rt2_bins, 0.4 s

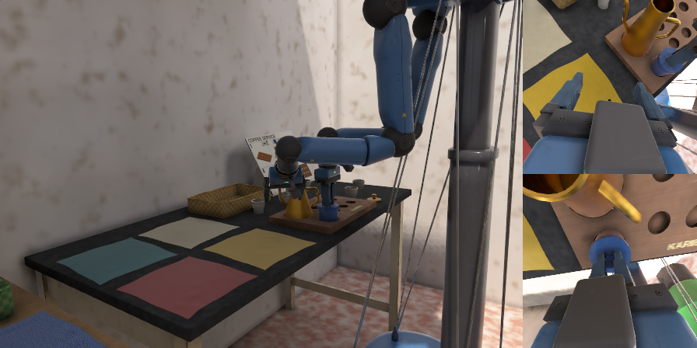R 311 102 886, 0 0 -100, 0 -100 0, 18. L 364 305 945, 45 -50 -74, -75 -67 0, 94. Base. Camera -350 1354 1255, 59 -78 -18, -80 -60 -3

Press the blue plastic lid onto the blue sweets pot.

0 127 128 126 128 128 128 255 128 128 128 128 128 128 0 128 128 128
